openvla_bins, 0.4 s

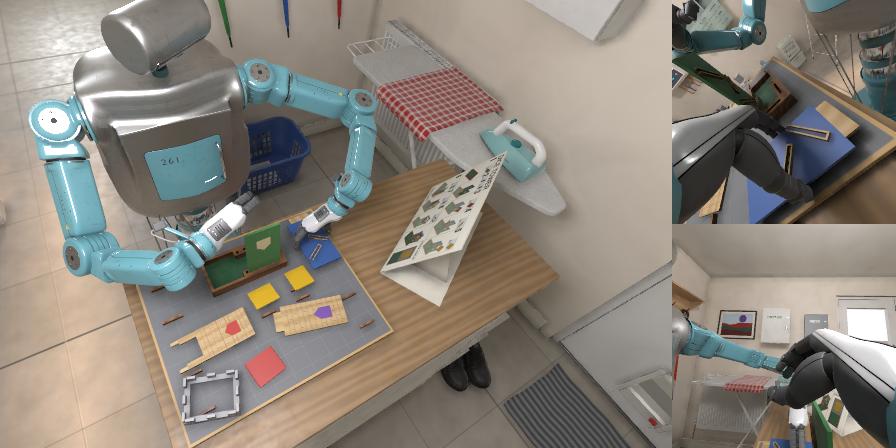R -217 -52 888, 18 -43 89, 81 -45 -38, 24, tips 15 27 124, 21 67 125, 5 66 125. L -69 42 1117, -12 60 79, 85 -35 39, 88, tips 15 3 124, 21 -99 125, 4 -100 125. Base. Camera 1814, 12 -60 -79

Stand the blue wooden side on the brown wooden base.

128 128 128 128 128 128 64 128 128 128 128 128 128 128 128 128 122 109 111 121 127 140 194 128 128 128 128 128 128 128 128 128 128 128 128
